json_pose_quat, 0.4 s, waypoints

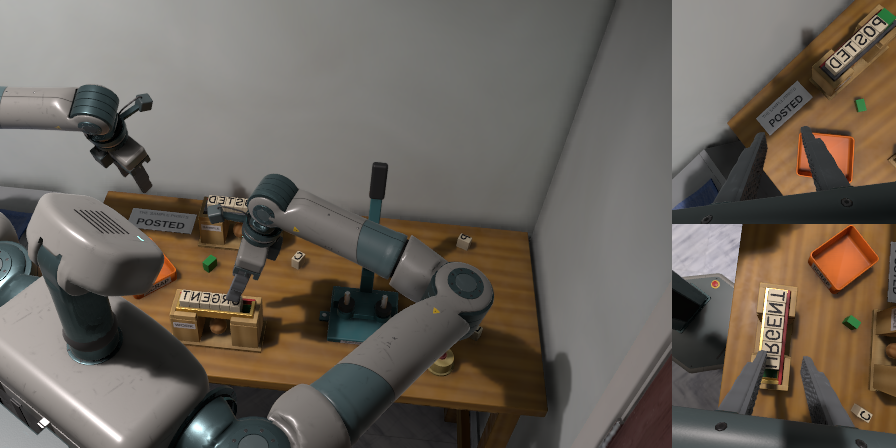R 417 101 148, -12 27 -96, 88 48 3, 46. L 462 407 209, 31 13 -94, -4 -99 -16, 46. Base. Camera -225 -532 1290, 57 37 -73, 59 -81 5
{"right": {"position": [0.417, 0.101, 0.148], "rotation": [0.120, -0.502, -0.852, -0.087], "gripper": 0.046}, "left": {"position": [0.462, 0.407, 0.209], "rotation": [0.074, -0.984, 0.034, -0.156], "gripper": 0.046}, "base": [0.000, 0.000, 0.000]}

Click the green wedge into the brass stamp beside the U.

{"right": {"position": [0.477, 0.196, 0.126], "rotation": [0.055, -0.631, -0.764, -0.122]}, "left": {"position": [0.461, 0.446, 0.209], "rotation": [0.070, -0.982, -0.074, -0.162]}}
